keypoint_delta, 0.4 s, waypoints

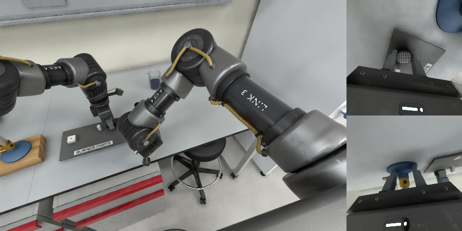R -130 550 402, -25 70 66, -93 0 -35, 40. L -285 541 455, 0 100 1, 49 1 -87, 38. Camera 575, 0 73 68, 100 0 0

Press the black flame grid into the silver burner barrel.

R500502501500501500500500500 L522412498481501533519501467
